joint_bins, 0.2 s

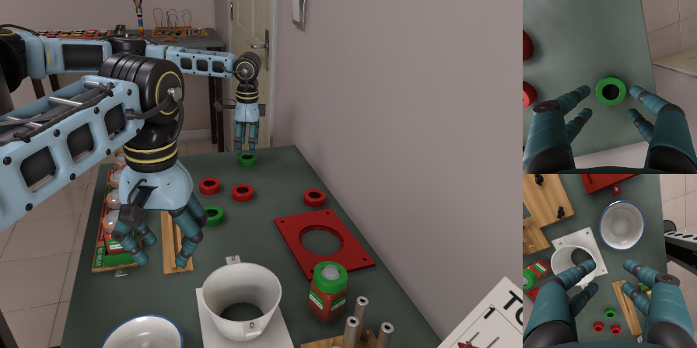R joints 118 74 -105 127 103 -95 -110, 374 -270 189, 0 1 -100, -95 30 0, 35, tips 19 -26 131, 19 25 131, -19 25 131, -19 -25 131. L joints 80 32 -82 55 -99 88 92, 607 272 58, 0 0 -100, 34 94 0, 52, tips 19 34 131, 19 -34 131, -19 -34 131, -19 34 131. Torso joints 649. Base. Camera 396 -683 538, 22 83 -51, 97 -25 2

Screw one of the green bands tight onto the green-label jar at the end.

128 128 128 128 128 128 128 81 128 128 128 128 128 128 128 128 128 128 128 128 122 127 126 124 126 120 126 119 128 128 128 128 128 128 128 128 128 128 128 128 128 128 128 128
